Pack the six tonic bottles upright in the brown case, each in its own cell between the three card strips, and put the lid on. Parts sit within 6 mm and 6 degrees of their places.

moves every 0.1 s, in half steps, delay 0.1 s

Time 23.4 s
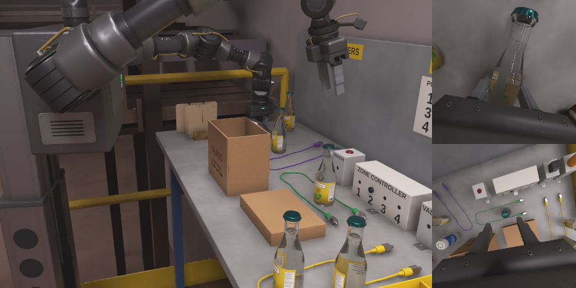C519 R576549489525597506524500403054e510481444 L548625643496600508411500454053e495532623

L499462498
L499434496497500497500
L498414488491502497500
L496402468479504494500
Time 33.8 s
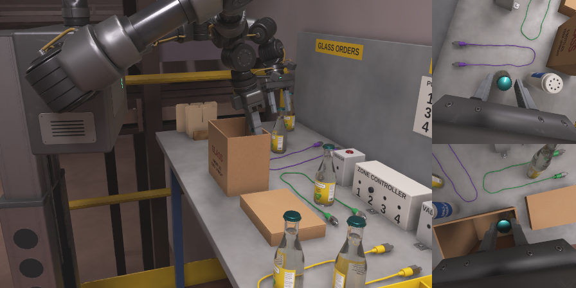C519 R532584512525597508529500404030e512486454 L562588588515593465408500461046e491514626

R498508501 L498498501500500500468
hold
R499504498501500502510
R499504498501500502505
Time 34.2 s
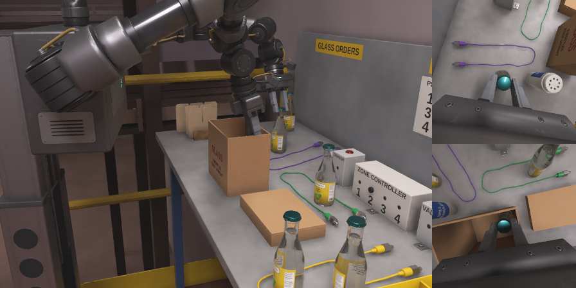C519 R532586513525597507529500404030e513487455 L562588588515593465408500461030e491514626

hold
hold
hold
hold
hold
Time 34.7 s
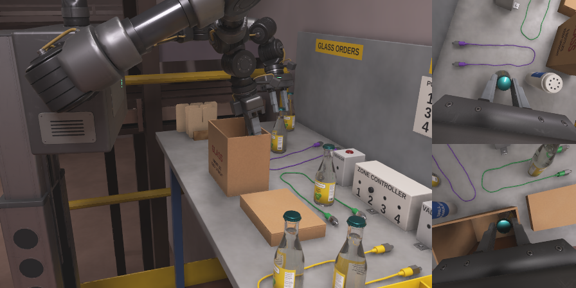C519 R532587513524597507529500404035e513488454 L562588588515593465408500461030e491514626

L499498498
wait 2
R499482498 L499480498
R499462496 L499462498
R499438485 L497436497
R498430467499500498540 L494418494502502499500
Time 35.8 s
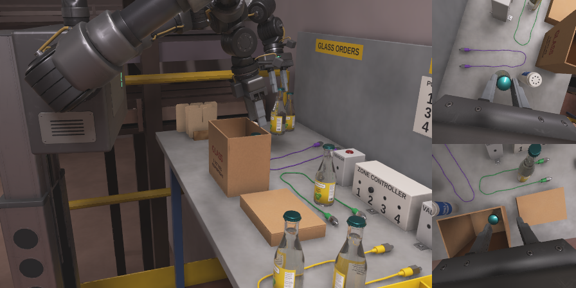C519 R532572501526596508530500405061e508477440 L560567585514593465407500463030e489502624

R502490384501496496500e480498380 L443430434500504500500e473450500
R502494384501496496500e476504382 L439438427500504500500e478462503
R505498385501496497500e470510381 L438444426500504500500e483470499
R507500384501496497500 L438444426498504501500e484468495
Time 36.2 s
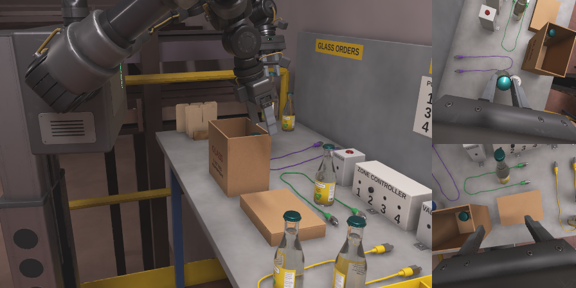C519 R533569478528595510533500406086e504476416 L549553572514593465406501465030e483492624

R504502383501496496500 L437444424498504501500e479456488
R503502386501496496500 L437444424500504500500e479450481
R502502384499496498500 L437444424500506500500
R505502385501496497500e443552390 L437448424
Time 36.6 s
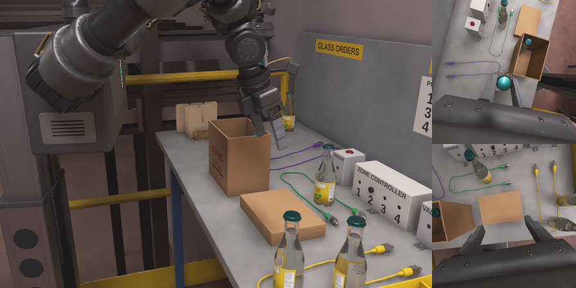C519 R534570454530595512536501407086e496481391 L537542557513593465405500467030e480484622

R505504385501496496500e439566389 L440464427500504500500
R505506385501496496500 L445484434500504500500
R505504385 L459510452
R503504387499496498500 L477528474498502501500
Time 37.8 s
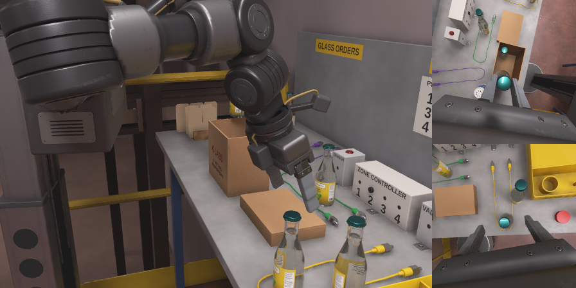C519 R536575401534593516542500409086e465509353 L522540539511593464404500471030e481481618

R498500501
hold
hold
hold
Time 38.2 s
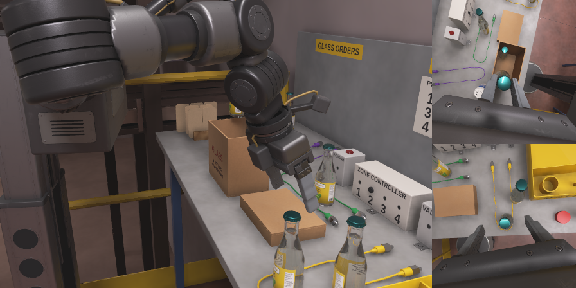C519 R536575401534593516542500409086e465509353 L522540539511593464404500471030e481481618

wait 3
L498498501
hold
hold
R499516503 L501516497499500498500
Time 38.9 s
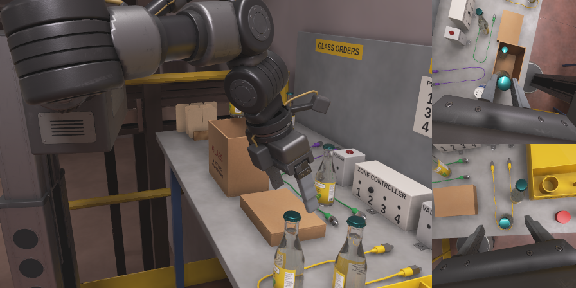C519 R536576401534593516542500409086e465509353 L522540539511593464404500471030e481481618

R499532503 L503536495501500496500
R501546502e504528494 L504562499
R502548499 L503580503
R500540500 L502598506
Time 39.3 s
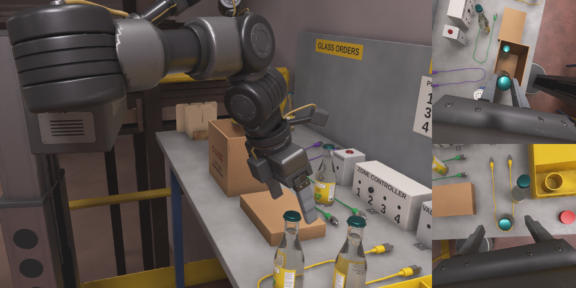C519 R536582402534593516542500409086e466512353 L522549539513593464404502471030e483484618

R498522501500500500460 L502606508e526558510
R499510503500500500460 L501608508e525558507
R498502501500500500460 L500602506e525560505
R500500500500500500460 L499588503e523554499
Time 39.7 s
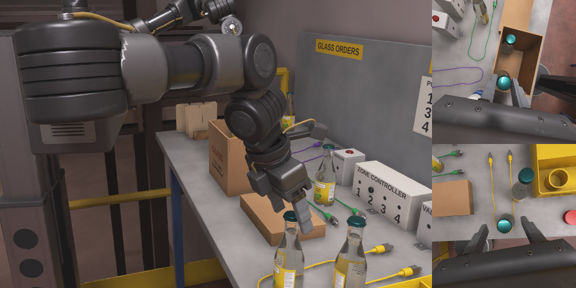C519 R537587402534593516542500409063e467515352 L523571540513592464404502471030e489496621

R499498498500500500460 L500572500
R500500500500500500460 L498550501
R498498501500500500470 L498532501
L498518501
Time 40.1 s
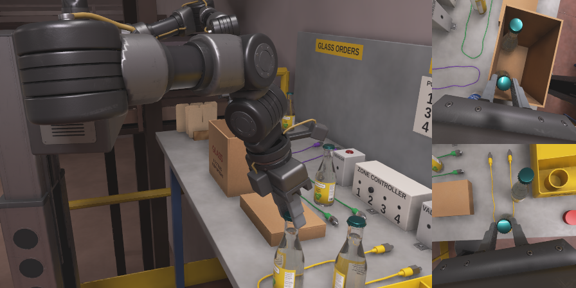C519 R537587402534593516542500409030e467515352 L523585540513593464404502471030e492506621

L498510501
hold
L498502501500500500510
L498502501500500500505
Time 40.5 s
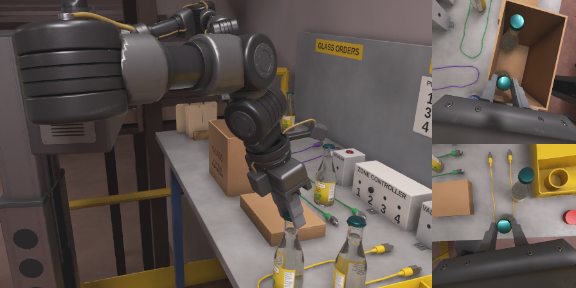C519 R536587402534593516542500409030e467515352 L523586540513592464404502471030e493508621

hold
hold
L501500502
hold
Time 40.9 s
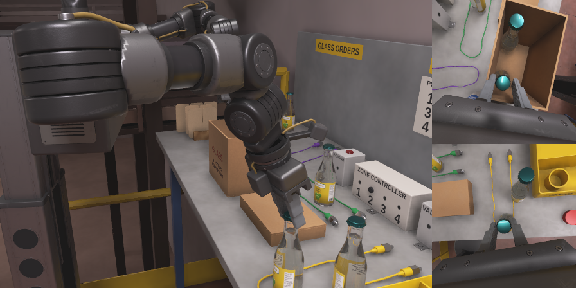C519 R536587402534593516542500409030e467515352 L523587540513592464404502471035e493508621

hold
hold
R500480500 L498482501
R498460507 L501462502
R496440527501502497500 L506440513500492500500
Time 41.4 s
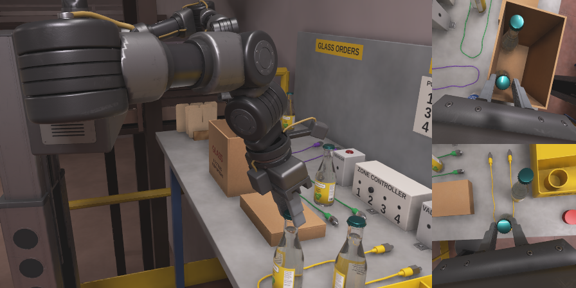C519 R537585402533593516542500409030e467515352 L523585540513593464404502471035e493508621

R489432552 L514432531499482498500
R487426576500504500500 L533440563499470498500
R484430593500504500500 L547458588497460497540e453482545
R485436602500504500500 L557478604497456497540e453494549
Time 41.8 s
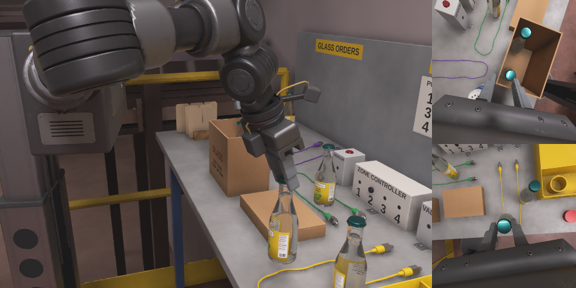C519 R535572412534593515540500408030e470507356 L528573548519592466410503457035e487501625

R483442604500504500500 L558486607497456497540
R481446605500504500500 L557490605499456496540
R481448605 L555494606499456496533
R482448607499504498500e542422583 L556496608499456496500
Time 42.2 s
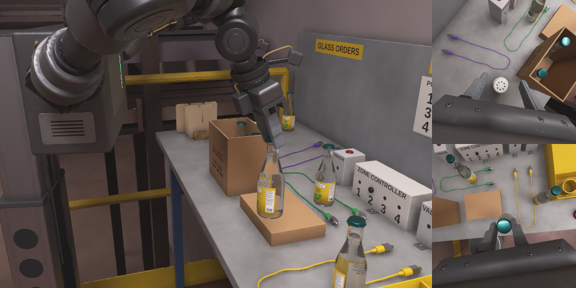C519 R531560434534593514538500407030e480493367 L540570569531591472427503431075e479502634

R482450607e536422591 L557498610499456496500
R481450609500504500500e531426595 L557500610499456496500
R480454607500504500500e525434597 L554502609499456496500
R482454607502504499500e518438601 L556502608499456496500
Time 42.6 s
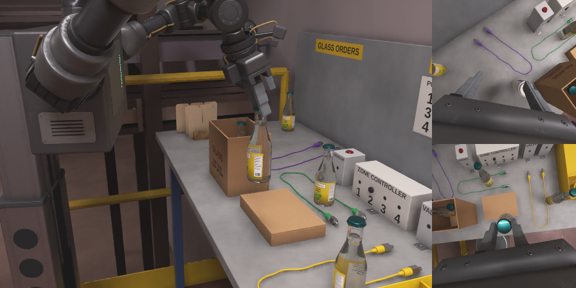C519 R527551455535593513535500406030e488478385 L551570592539590481452503413086e474504639

R482456607500504500500e514444603 L555502606499456496500
R483456609500504500500e509448606 L555502606499456496500
R481456609e504454608 L556502608501456496500
R481458611501504497500e499460608 L557502610500456494500
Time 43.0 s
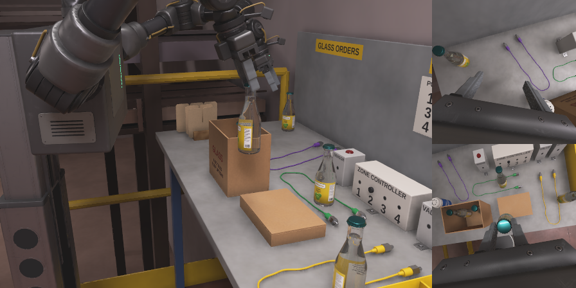C519 R524542477535593512532500405030e491466407 L562570613545589493480503402086e474506640

R481464609e495466607 L554504609498456494500
R480472607502504499500e493472607 L554504609499456496500
R482482600e493482601 L554504607499456496500
R488500580500502500500 L554506600499458496500
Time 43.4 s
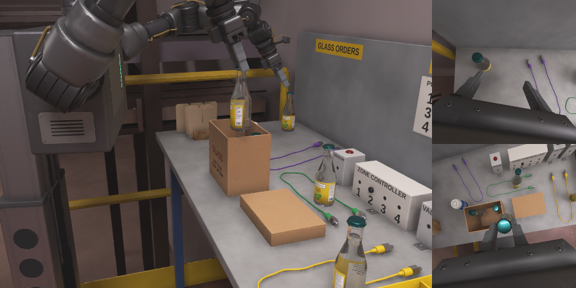C519 R520536499535593511530500405030e490459428 L573571636547588506511501401086e478508637

R490516554500502500500 L549508593501460496500
R496518527 L540512571501468497500
R498512507 L529514550501478497500
R499504496 L516514524501488497500
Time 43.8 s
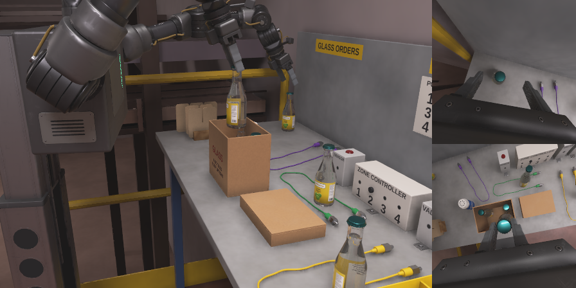C519 R519539510536593511529500404030e491459442 L582574654546587517536500407086e489511628

R497500497 L506510506
L500506500
hold
hold
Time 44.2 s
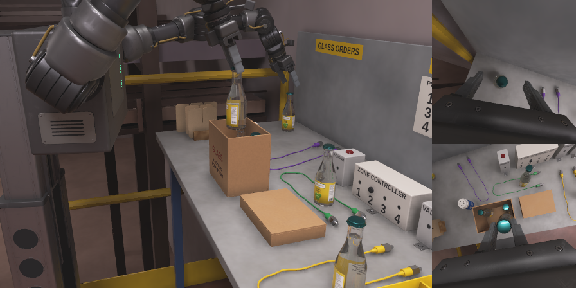C519 R518539509536593511529500404030e492459442 L583576656546587519539500408086e492514624

hold
L501498497
hold
hold
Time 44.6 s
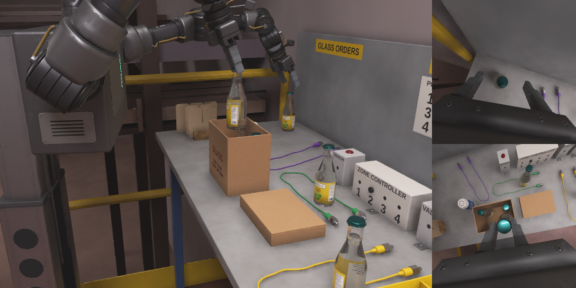C519 R519539509535593511529500404030e492459442 L583576655546587519539500408086e492514625

R500516500 L500516500
R500536500499502498500 L502532499
R499564498 L502546499
R497582497 L502548499
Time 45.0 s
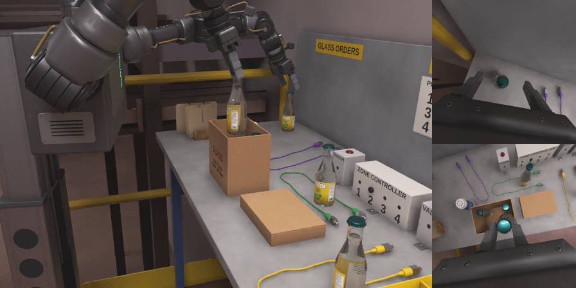C519 R519544509537592511528500404030e493461443 L583580655546587519539500408086e492516625

R496598493e542544524 L499540498
R495604491e543550528 L501522497500500500460
R493606492e545558534 L499508498500500500460
R494604496e543562534 L499502498500500500460
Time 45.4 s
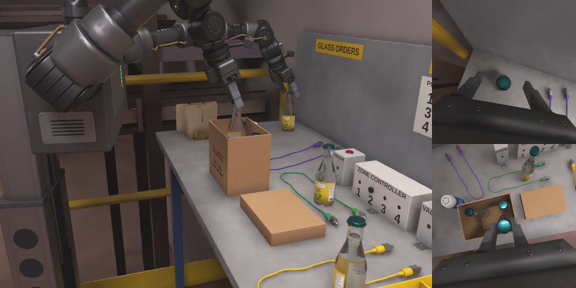C519 R518565508537592510528500404030e502469447 L584587655546587519539500408086e492520626

R497590497e536558533 L500498500500500500460
R497572499e528550527 L500498500500500500460
R497548499e518534517 L498498501500500500460
R497532499e512524511 L497498499500500500460
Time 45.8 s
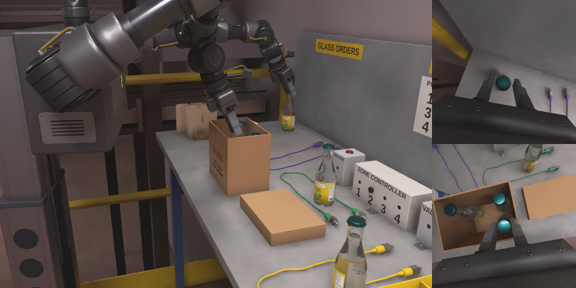C519 R518582508536593510528500404030e509481454 L584587655546587519539500408033e493520625

R497518499e506514506
R497508499e503506503
Re501502502
R499502498500500500510
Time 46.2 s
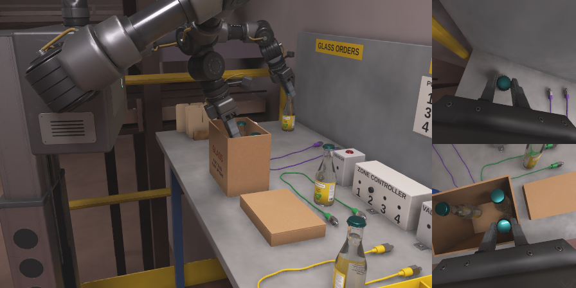C519 R518586508536593510528500404030e511485456 L584587655546587519539500408030e492520626

R500502500500500500505
hold
hold
hold
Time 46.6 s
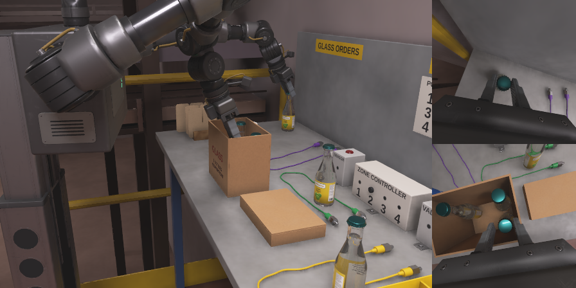C519 R518586508536593510528500404035e511485456 L584587655546587519539500408030e493520626

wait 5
L499496498
hold
hold
R499482498 L499478498
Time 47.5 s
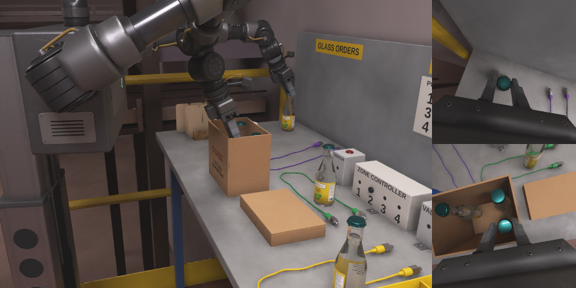C519 R518586508536593510528500404035e511486456 L584587655546587519539500408030e493520625

R499462496 L496460493
R502442487500502500500 L487444473
R507432470500504500500 L476436451501502497500
R521440441500506500500e482458424 L468434428
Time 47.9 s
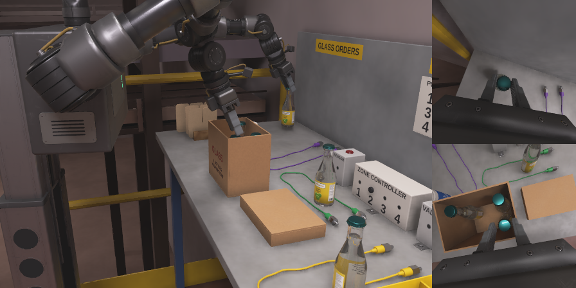C519 R519578507536593510527499404035e509481453 L582580652546587519539500408030e491517626

R531458414500508500540e487472403 L461438414500502500500
R540476397500508500540e494490391 L460446404498502501500
R543486393500508500540e493502389 L460450402498504501500
R545492391500510500534e491510387 L459454400e482464504
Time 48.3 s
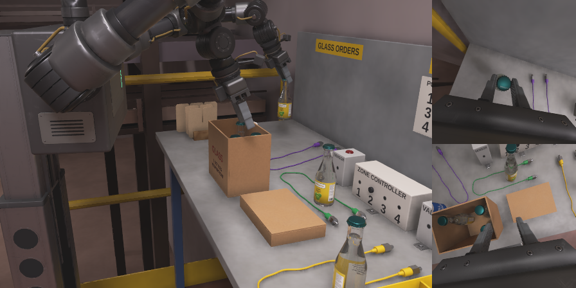C519 R525570490537593508522500403059e507475435 L575568635546587519537500407030e484508632

R541494394500510500500e488514390 L456456403500502500500e489454491
R539494395500510500500e482518394 L455456401500502500500e489438480
R541498392500508500500e479524395 L455458399e490426470
R543500392500508500500e474528401 L457460398500502500500e493428465
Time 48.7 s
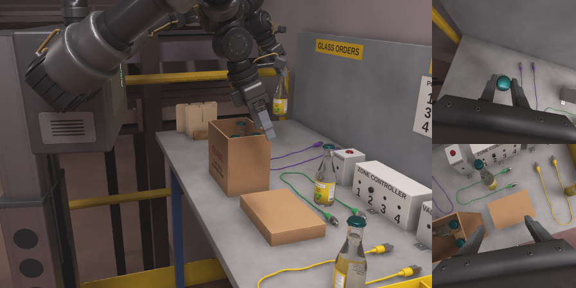C519 R534569468537593506516500401086e504478412 L566559616547586518536500407030e481499631

R543502392500510500500e472530406 L456462397500504500500e495432459
R543502393499510498500e468530414 L457464398e495432453
R542502396499510498500 L455464399e494428443
R539502395500510500500 L455464401501502502500e497436440
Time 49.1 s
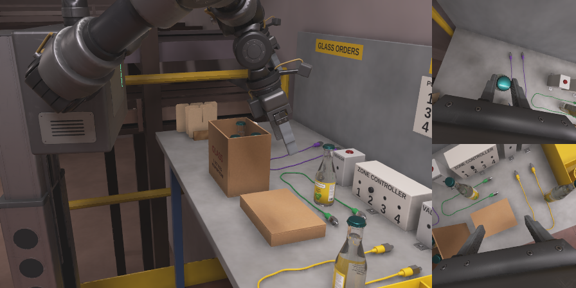C519 R543570447537593504510500400086e498484392 L558552595548586517534500406030e479485624

R541502392500510500500 L455462399e499444439
R543504392499508498500 L456464397500504500500e495438432
R541506394497508499500 L456466397e492440429
R542506396498510501500 L454466397e494448428
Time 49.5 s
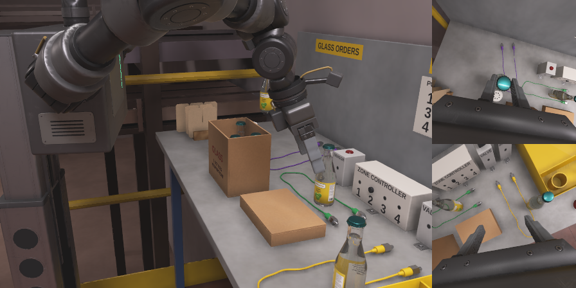C519 R551570425537593502504500400086e491491378 L549545575548586516532500405030e478473611

R540506397500510500500 L455466399500502500500e490450423
R539506401499508498500 L455468399e483446415
R536508409499508498500 L457470398500502500500e484454417
R527512428e494528481 L454474397500504500500e487464420
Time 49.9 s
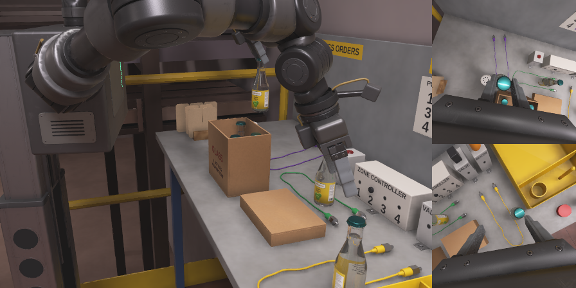C519 R559572405537593499498500400086e486496370 L540539555548586516531500405030e476462596

R518518452500504500500e499532485 L455476399e489472421
R510516478e503524491 L456484403e491478421
R504512492 L460492410500502500500e493484427
R500504500499502498500 L470506432e500494443
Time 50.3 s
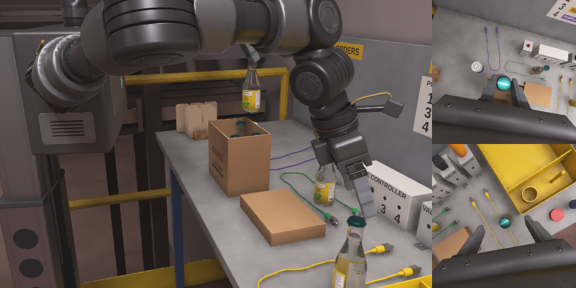C519 R563575396537593499495500400086e485502367 L531535534548587515529500404030e474456579

L479516454500502500500e506500460
L491518478e508504480
L496514493e506504492
Le503502501
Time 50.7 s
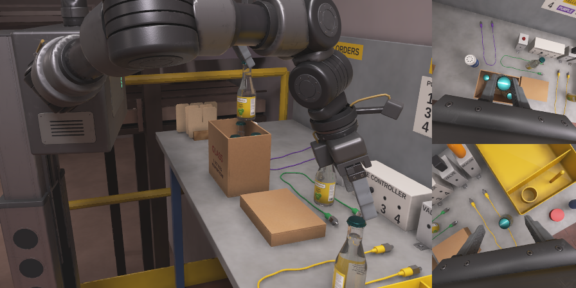C519 R563575396538593498494500400086e485502366 L527538526548586515528500404030e475455570

L499500503
hold
hold
hold
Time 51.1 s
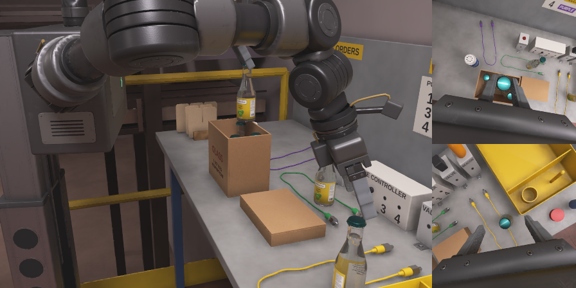C519 R563575396538593498494500400086e485502366 L527539526548587515528500404030e475456570

hold
hold
hold
L498500501
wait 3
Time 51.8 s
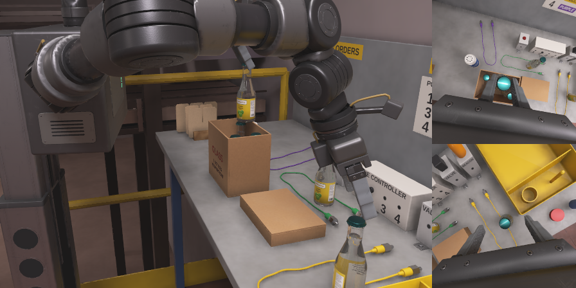C519 R563575396538593498494500400086e485502366 L527539526548587515528500404030e476456570

R500516500 L499516503498500501500
R499532503 L501536502498498501500
R501546502 L503562503
R503548501e508536493 L504580501e541536485
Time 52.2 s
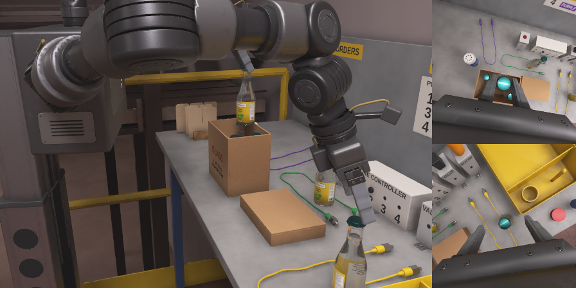C519 R562579396537593498494500400086e486504366 L527543527548587514529500404030e478458571

R499540498e506534494 L503598501e548546480
R497526499500498500460 L503608501e555556474
R498510501500498500460 L501608502e557562473
R499502503500500500460 L499602503e552562473
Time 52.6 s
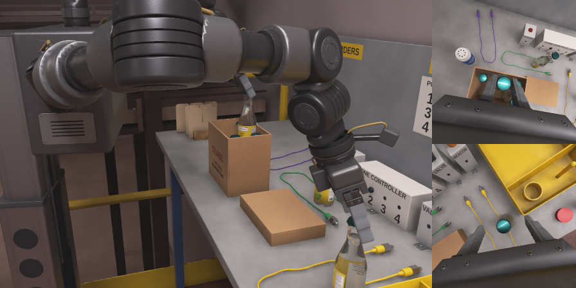C519 R563586396537593498494500400086e487509365 L528559527548587514529499404030e488467567

R501498502500500500460 L499588503e543556476
R500498500500500500460 L498570501e533548479
R499498498500500500460 L497550499e523536486
R498498501500500500460 L497532499e514524491
